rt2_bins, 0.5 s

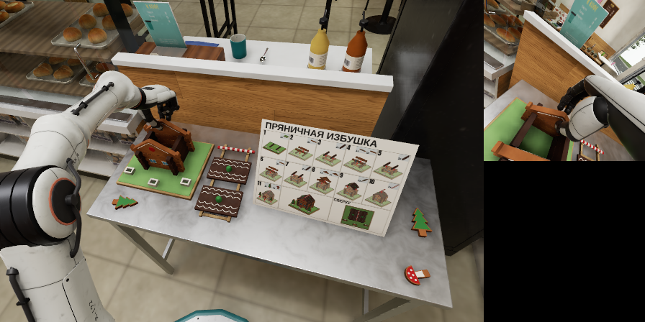R 809 47 172, 5 -1 -100, 95 -30 5, 25, tips 21 44 177, 34 90 178, 9 90 178, -14 57 94, -30 55 84. Base. Camera 95 -279 837, 60 5 -80, -3 -100 -9

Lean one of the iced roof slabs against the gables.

0 116 109 153 128 128 132 203 128 126 128 128 128 128 128 129 128 128 128 128 128 128 128 128 128 128
